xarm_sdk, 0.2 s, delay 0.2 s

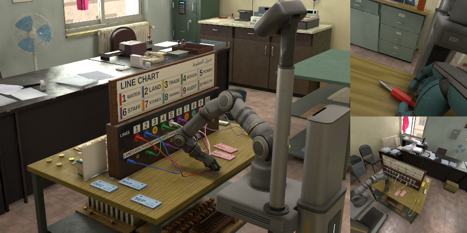R 401 -139 6, -7 -50 -86, -99 13 0, 15, tips 14 20 91, 14 59 91, 6 36 62. Base. Camera -700 1530 942, 59 -74 -32, -78 -62 -1
arm.set_servo_cartesian([400.9, -139.0, 5.8, 179.9, -30.4, -97.5])
arm.set_gripper_position(157)
arm.move_thumb(13.6, 20.3, 90.7)
arm.move_index(14.0, 59.2, 91.1)
arm.move_middle(5.7, 36.4, 62.0)
base.move(0.0, 0.0, 0.0)

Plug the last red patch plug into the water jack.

arm.set_servo_cartesian([400.3, -141.0, -0.5, 180.0, -30.5, -97.5])
arm.set_gripper_position(162)
arm.move_thumb(13.7, 20.2, 90.2)
arm.move_index(13.9, 59.8, 91.1)
arm.move_middle(5.7, 36.9, 61.5)
base.move(0.1, 0.0, 0.0)
